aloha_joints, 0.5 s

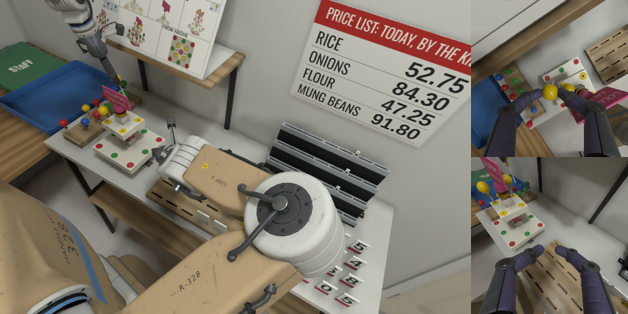R joints 124 22 -118 125 -26 -20 -135, 412 3 1071, 45 62 -64, 81 -59 0, 17, tips 0 -17 146, 0 17 146. L joints 140 34 -123 95 -73 30 -142, 452 294 1122, 22 -7 -97, -33 -94 -1, 21, tips 0 19 145, 0 -18 146. Torso joints 507. Base. Camera 118 -365 1617, 55 32 -77, 62 -78 12
[2.445, 0.599, -2.155, 1.655, -1.267, 0.530, -2.477, 0.17, 0.000, 0.019, 0.145, 0.000, -0.018, 0.146, 2.167, 0.384, -2.059, 2.177, -0.459, -0.345, -2.358, 0.14, 0.000, -0.017, 0.146, 0.000, 0.017, 0.146, 0.507, 0.000, 0.000, 0.000]

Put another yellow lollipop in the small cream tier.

[2.389, 0.224, -2.139, 1.535, -1.284, 0.629, -2.195, 0.05, 0.000, 0.011, 0.143, 0.000, -0.007, 0.142, 2.167, 0.383, -2.058, 2.178, -0.459, -0.346, -2.357, 0.14, 0.000, -0.017, 0.145, 0.000, 0.017, 0.146, 0.507, 0.000, 0.000, 0.000]
